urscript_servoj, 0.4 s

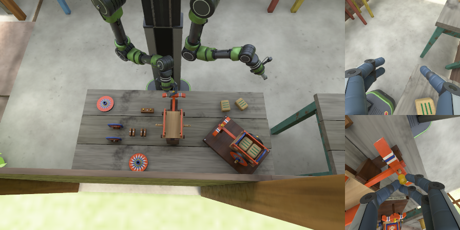R joints -56 -8 126 -27 -96 -102, 307 82 179, -4 34 -94, -91 38 17, 0, tips 0 -11 144, 12 14 146, -12 -2 143. L joints 67 -12 132 1 -71 120, 172 624 233, -36 55 -76, 90 41 -12, 73, tips 0 46 145, 12 -45 146, -12 -44 146. Torso joints 728. Base. Camera 882 108 1302, -35 -3 -94, -3 100 -2
servoj([-0.9765, -0.1405, 2.2010, -0.4692, -1.6738, -1.7774]) # right
rq_move(255) # right
set_thumb([0.000, -0.011, 0.144]) # right
set_index([0.012, 0.014, 0.146]) # right
set_middle([-0.012, -0.002, 0.143]) # right
servoj([1.1691, -0.2159, 2.3041, 0.0158, -1.2367, 2.1031]) # left
rq_move(107) # left
set_thumb([0.000, 0.046, 0.145]) # left
set_index([0.012, -0.045, 0.146]) # left
set_middle([-0.012, -0.044, 0.146]) # left
set_torso([0.728])
set_base([0.000, 0.000, 0.0000])

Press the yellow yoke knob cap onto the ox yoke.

servoj([-0.9399, -0.1327, 2.1725, -0.4153, -1.6690, -1.7892]) # right
set_thumb([0.000, -0.003, 0.141]) # right
set_index([0.012, -0.002, 0.140]) # right
set_middle([-0.012, -0.004, 0.141]) # right
rq_move(106) # left
set_thumb([0.000, 0.045, 0.145]) # left
set_middle([-0.012, -0.045, 0.146]) # left
set_base([0.000, 0.000, -0.0001])
